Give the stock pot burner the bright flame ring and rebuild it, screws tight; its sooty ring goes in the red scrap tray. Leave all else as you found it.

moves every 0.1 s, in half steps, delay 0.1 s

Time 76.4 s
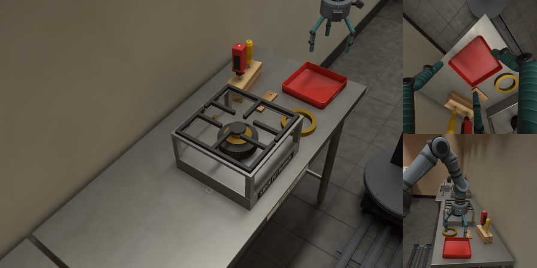C546 R604729574501600500578499438128e639608568

hold
B502500498
B507500492
B515500484
B523500476
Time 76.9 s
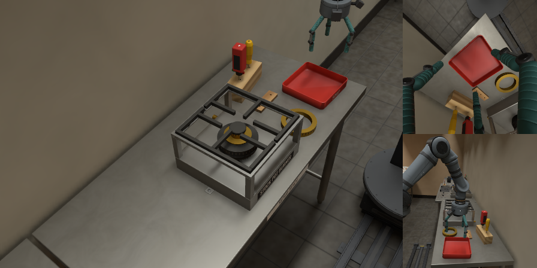C546 R604729575501600500577499437128e638608568

B531501469
B538502462
B545503455
B551505449
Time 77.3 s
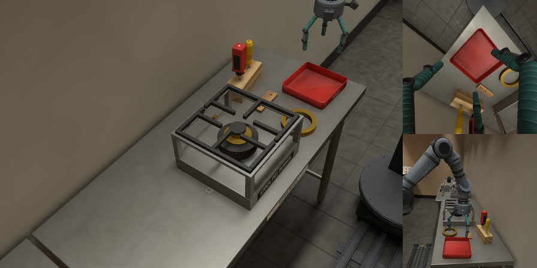C546 R598729576501600500571499429128e633608566

B556507444
B560510440
B564514436
B567518434
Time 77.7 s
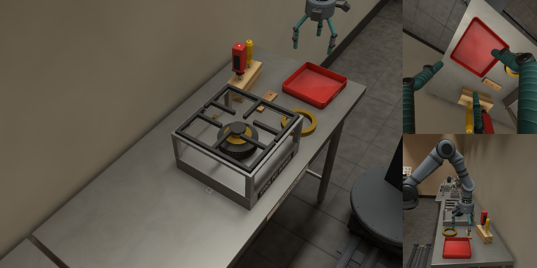C546 R591729576501600499558499418128e623608561

B568522432
B567526431
B565529431
B562531433
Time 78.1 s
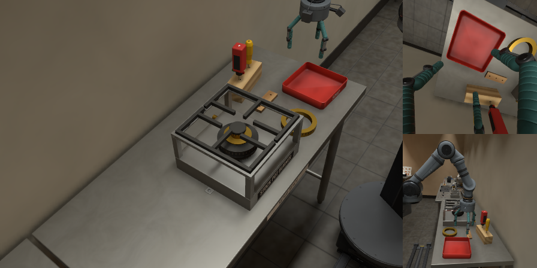C546 R586729572501600499540499408128e614608552

B559533435
B554534438
B548534442
B542533447
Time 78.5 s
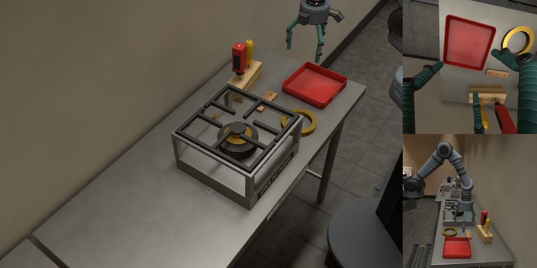C546 R585729567501600499521499402128e608608542

B536531452
B530528458
B524524465
B519519472
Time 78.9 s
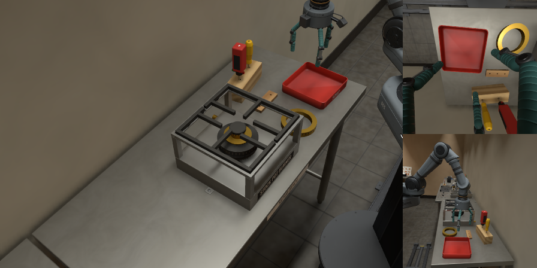C546 R587729561500600499508499400128e606608533

B513514480
B507509488
hold
hold
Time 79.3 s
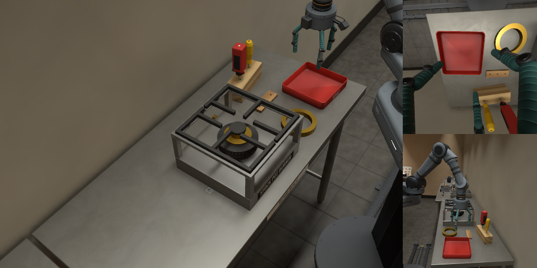C546 R588729559500600499502499400128e605608529

hold
hold
hold
R489482486500504500460
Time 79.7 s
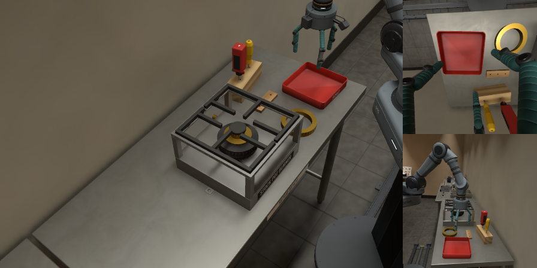C546 R589729559500600499503499400128e605608529

R472466471500512500460
R446462443500524500460
R421466420500536500460
R408472404500548500460
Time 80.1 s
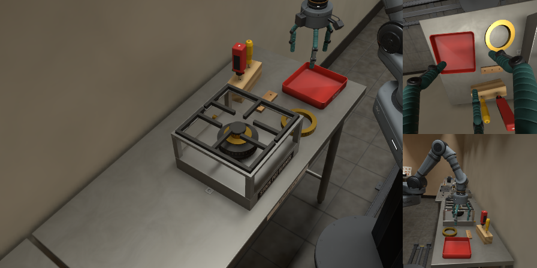C546 R581723550500600499490499401112e603604522

R405478401498556500460
R407482402498560500460
R409482402498562500460
R407482402498564502500
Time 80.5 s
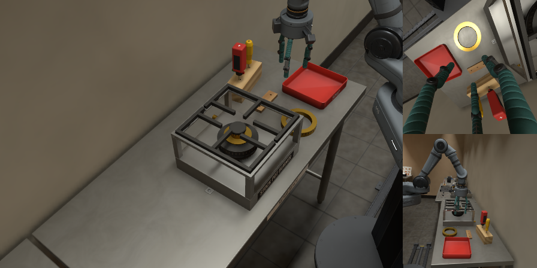C546 R560718530501600500450500413076e591599507

R407482402498564502500
R407484402498560500500
R408488404498554500500
R417498412500542502500
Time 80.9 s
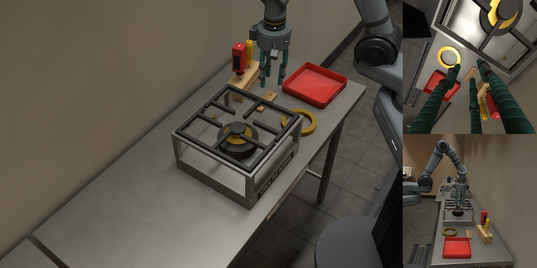C546 R540714509501600500417500444050e579598493

R430506426500532502500
R453512450498520502500
R475516474498510500500
R490514492
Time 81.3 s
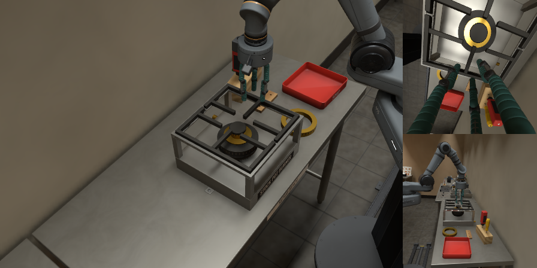C546 R527716495500600500407501462050e568600483

R498508498
R500504500
R500502500500500502500
hold
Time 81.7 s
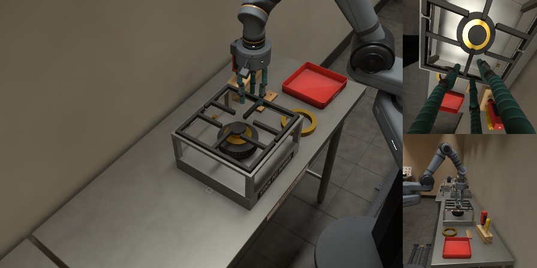C546 R527718494500600500407500463050e566601482

hold
hold
R500520500
R500542500498502500500
R500552500
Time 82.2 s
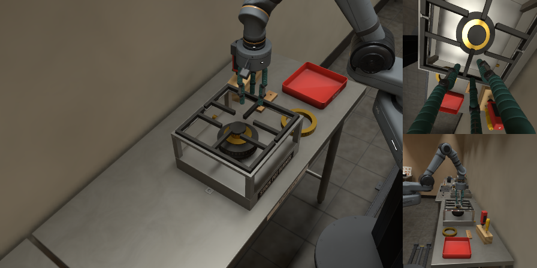C546 R527719494500600500407500463050e565602483

R500548502
R500528500
hold
R500500500
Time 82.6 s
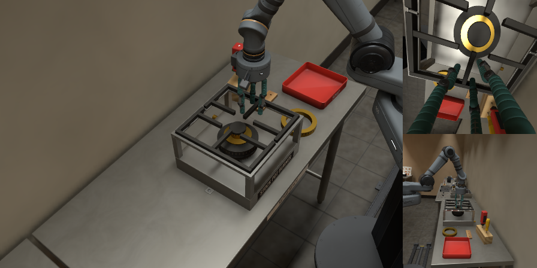C546 R527728494500600499407500464050e559606485

R502500500500500500460
R500500500500500500460
R500500500500500500460
R500500500500500500463
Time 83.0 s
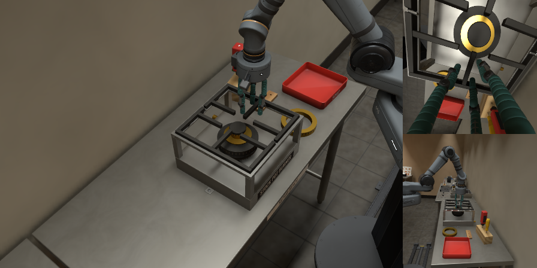C546 R527728494500600499407500464046e559606485

hold
hold
hold
hold
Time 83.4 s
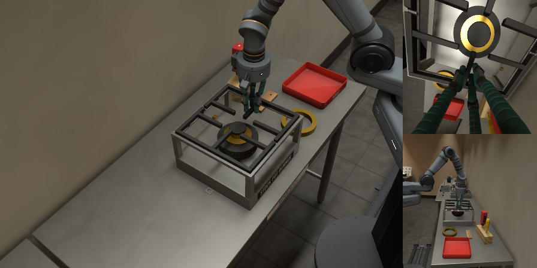C546 R527728494500600499407500464021e559606485

hold
hold
R500478500
R500456498
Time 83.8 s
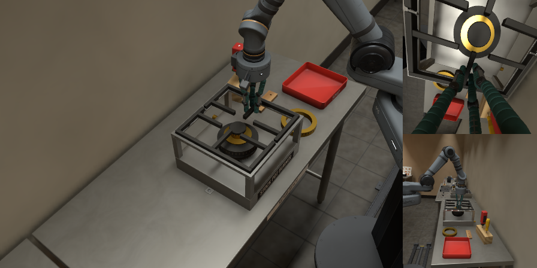C546 R527728494500600499407500464020e559606485

R495446493
R490446480
R468456449
R447466419
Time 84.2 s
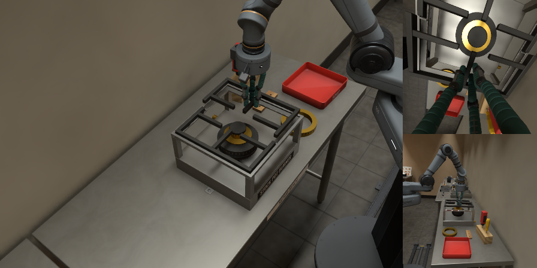C546 R526720493500600499407500464020e564602482

R434478395
R428480386e461514436
R430482385e459520437
R431482387
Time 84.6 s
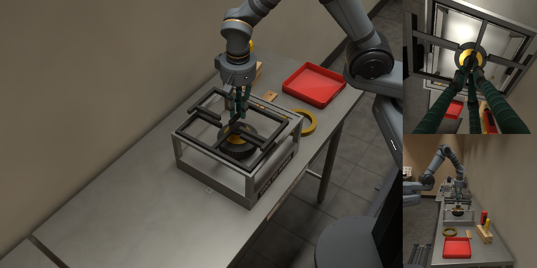C546 R513715473501600500407501464020e557603469

R430482385
R428484384
R430498385
R432516393
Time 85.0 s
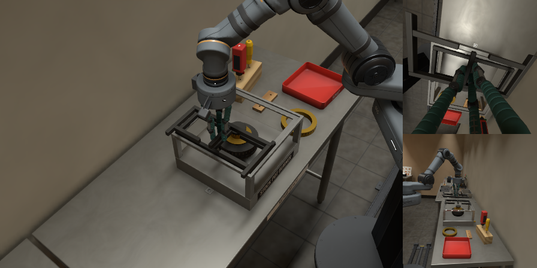C546 R497713448501600500407501464020e547609454

R441548408
R451580426
R468606453
R484618479
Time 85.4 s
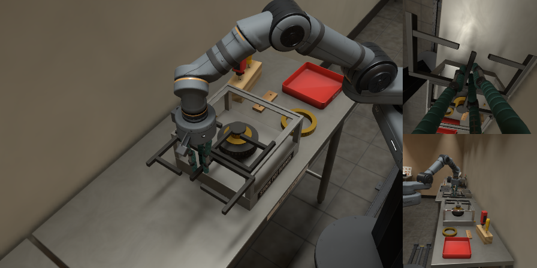C546 R485725428501600500407501464020e535623440

R495624497
R498622502
R499610504
R499594504
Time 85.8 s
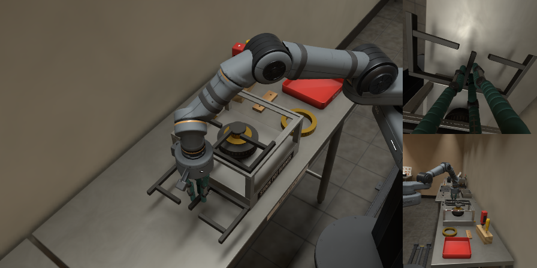C546 R483752425500600500407500464020e527641435

R501564504
R501536504
R499512504
R500508502500500500521
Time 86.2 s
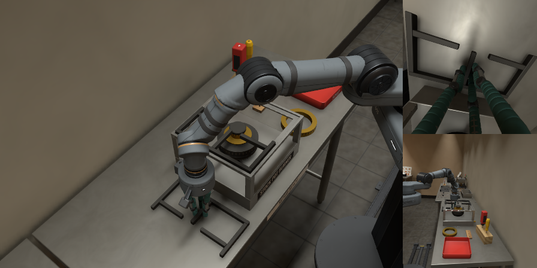C546 R483769425500600500407500464020e524653434

hold
hold
R502502502500500500500
hold
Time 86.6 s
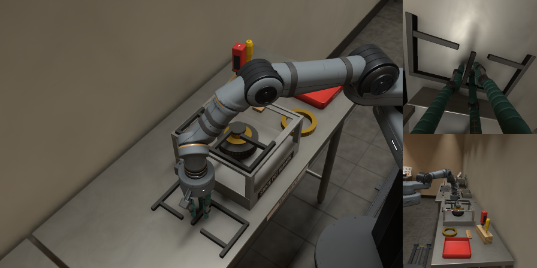C546 R482770425500600500407500464033e524655434

hold
hold
hold
R500478502
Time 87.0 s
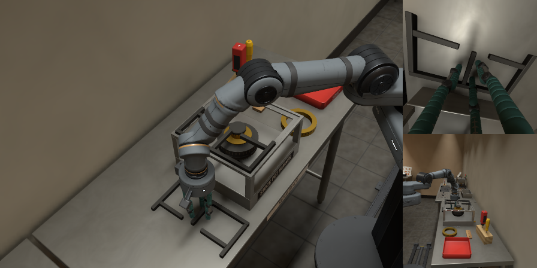C546 R483770425500600500407500464041e524654434

R500452502500500500509
R500418500
R502394502
R503380505
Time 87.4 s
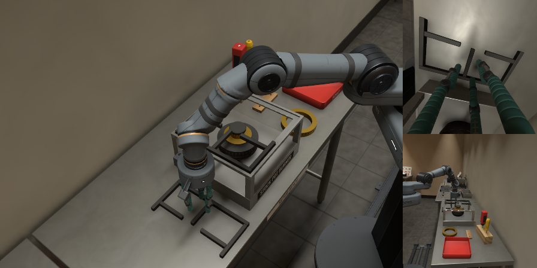C546 R482757425499600500407499464050e525646435

R509378515
R516380529
R524388548
R534406569
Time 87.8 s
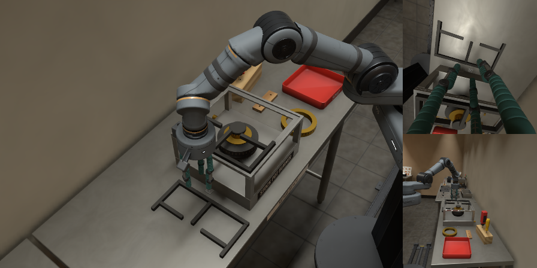C546 R485732430499600500407499464050e533627439

R543424585e548440566
R549444600
R552462608
R545488593
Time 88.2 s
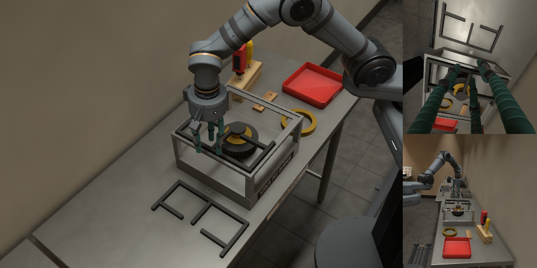C546 R494717448499600500407499464050e543613452

R534508571
R520520541
R508520519
R503516505
